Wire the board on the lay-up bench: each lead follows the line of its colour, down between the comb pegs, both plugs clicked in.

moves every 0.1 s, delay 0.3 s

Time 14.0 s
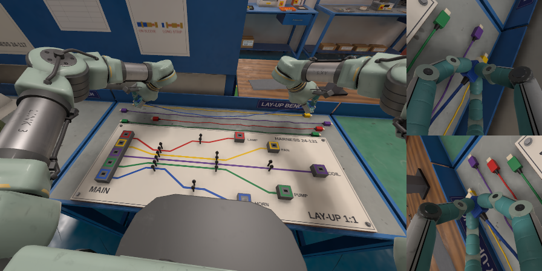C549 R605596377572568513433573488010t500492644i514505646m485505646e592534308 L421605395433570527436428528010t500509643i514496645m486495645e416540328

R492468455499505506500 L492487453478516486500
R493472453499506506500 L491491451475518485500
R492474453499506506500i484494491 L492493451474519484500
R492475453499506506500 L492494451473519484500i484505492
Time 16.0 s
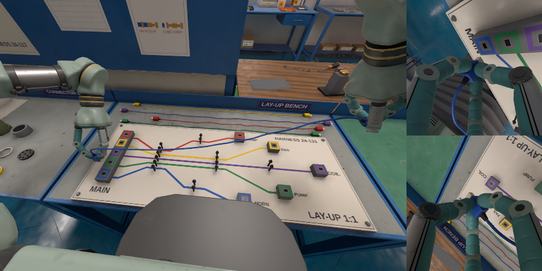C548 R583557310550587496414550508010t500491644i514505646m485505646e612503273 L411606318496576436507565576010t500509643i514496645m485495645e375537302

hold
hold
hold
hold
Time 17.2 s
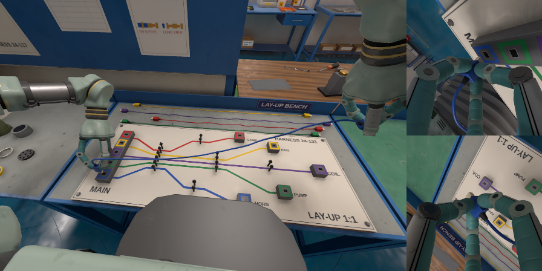C549 R580557309549587496413549508010t500491644i514505646m485505646e611503274 L410612316495574432511568573010t500509643i514496645m485495645e375542303

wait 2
Lt500496498
hold
Rm513496493
R500499498t500503499i486496493m515495492 L501499499501500500500t500494497i481506490m518507490
R498499499t500504498i484495492m516494491 L500500500506499500500t500492496i479507488m520508488
R495498499t500505498 L500501500510498500500m521508488
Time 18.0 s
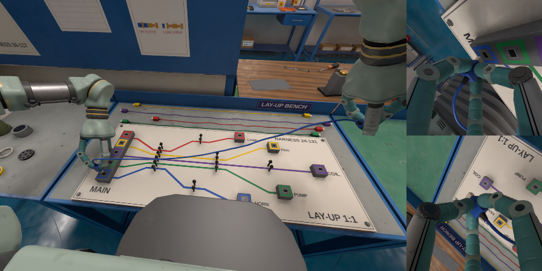C549 R580557309549587496413549508010t500491644i514505646m485505646e611503274 L410612316495574432511568573010t500509643i514496645m485495646e375542303

R491498499m517494491 L500503499m521508487
R489498499 L501504497505499500500
R488498499t500504498 L502505496
R489499500500500499500 L502506496
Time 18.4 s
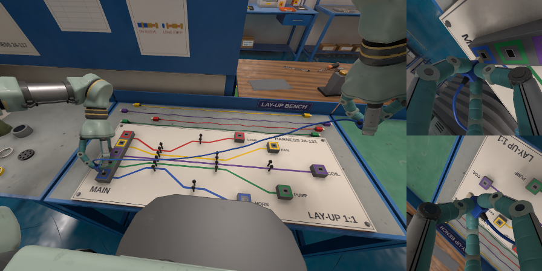C549 R579557309549587496413549508010t500492644i514505646m485505646e610502275 L410613317496579438510562578009t500508643i514496645m485495645e372543300

R491498500 L502506497
R493499499 L501506498
R496498499 L500506499
L500506499t500495497i479507487m521508487
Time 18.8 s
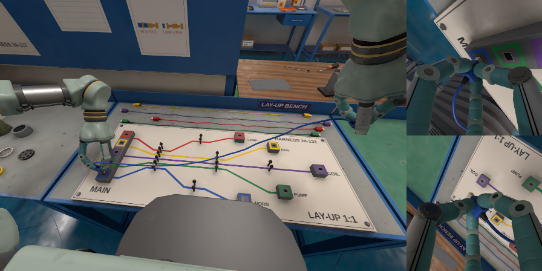C549 R576557309549587496413549508010t500492644i514505646m485505646e608502278 L411615316496579439510561579009t500508643i514496645m486495645e372544299

hold
R500499499
L500501498
L500500498m522507488
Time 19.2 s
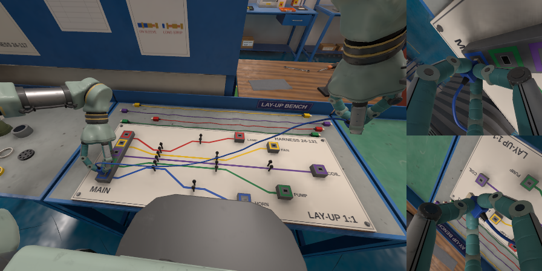C548 R574557309549587496414550508010t500492644i514505646m485505646e607501279 L411616316496579439510561579008t500507642i514496645m486495645e372545300

Lm522507487
hold
hold
Lt500496498
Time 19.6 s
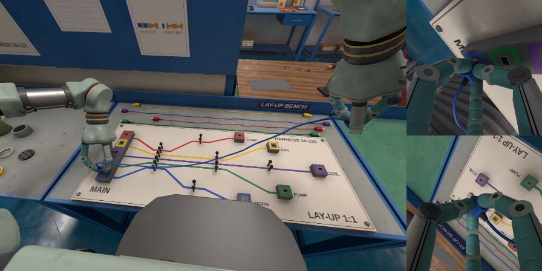C548 R574557310549587496414550508010t500492644i514505646m485505646e607502279 L411616316496579439510561579008t500507642i514496644m486495645e372545300

Li478507487
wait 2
Li479507488m523506487
Li480508488m521508487
L500500499t500498499i490503495m511503495
Ri483495491 L500499500t500501500i499500500m500500501
L500498500503500500500t500502500i501499500m499499500
L500497500507500500500t500503500i502499500m498499500
L500494499515500499500
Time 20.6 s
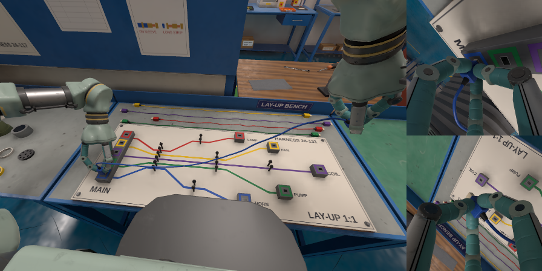C548 R574557309549587496414550508010t500492644i514505646m485505646e607502279 L411616316496579439510561579011t500508642i515495645m484494646e372545300

L500491497522500499500t500502500
L500488494528499499500
L501486491531499498500i499500500
L501487490532499498500m500499499
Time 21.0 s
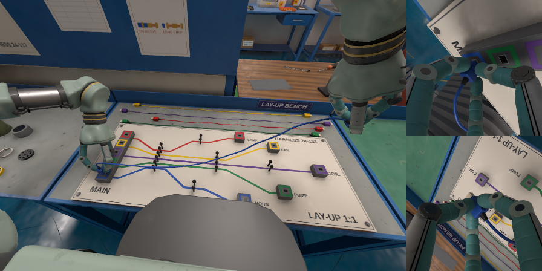C549 R574557309549587496414550508010t500492644i514505646m485505646e607501278 L411615317497587450510550586015t500510642i516494645m482494646e368545295

L500489489530500498500
L500491490525500499500
L500494492518500499500t500502501
L501496495511500499500t500506503i501498501m500499501
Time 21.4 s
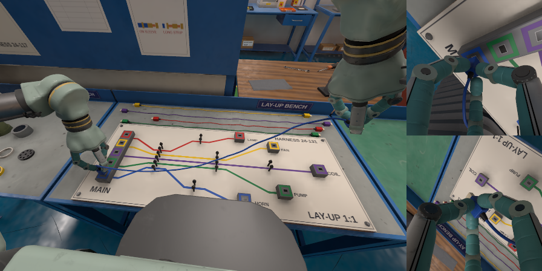C548 R574557309549587496414550508010t500492644i514505646m485505646e607502279 L411612315499599483510517598015t500511642i515494645m482493645e359546279

Lt500507503i502497501m500498501
L501498499502500500500t500506503i502496502m500497502
Lt500504501i502497501
Lt500503501m500497501
